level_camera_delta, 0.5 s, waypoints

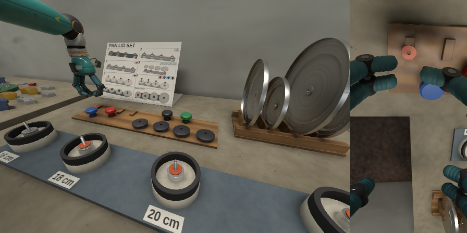R 463 -103 -32, -1 100 0, -95 -1 30, 80, tips 0 -49 145, 12 48 147, -12 48 147. L -340 178 497, 0 100 1, 95 0 -31, 23, tips 0 21 129, 12 -20 131, -12 -20 131. Base. Head 18 29. Camera 236, 0 48 88, 100 0 0

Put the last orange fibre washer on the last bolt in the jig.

R500500500500500500501t500500500i500501500m500501500 L501552502500500500501t500500500i500501500m500501500 B500500500 E499500
